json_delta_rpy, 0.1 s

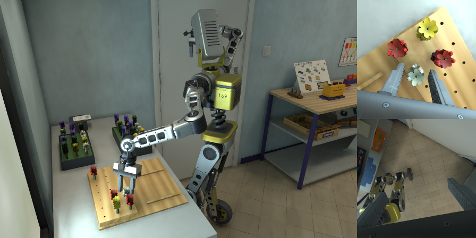R 297 -358 475, 0 0 -100, 0 -100 0, 110. L 146 692 88, -2 26 -97, 100 10 0, 45. Base. Camera -467 1410 839, 41 -81 -41, -89 -45 0

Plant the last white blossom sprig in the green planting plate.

{"left": {"grip": 0.04}}
